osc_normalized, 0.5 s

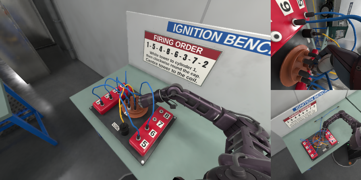R 473 -133 953, 66 22 -72, -35 94 -4, 0, tips 11 29 104, 14 47 105, 6 37 59, -8 33 52, -17 33 47. Base. Camera 128 -20 1425, 68 -15 -71, -22 -98 0

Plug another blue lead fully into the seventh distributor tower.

[0.000, 0.000, 0.000, -0.004, 0.009, -0.002, 0.99, 0.000, 0.000, 0.000, 0.000, 0.000, 0.000, 0.000, 0.000, -0.019, 0.001, -0.001, -0.017, -0.003, 0.000, -0.013, 0.000, 0.000, 0.000]
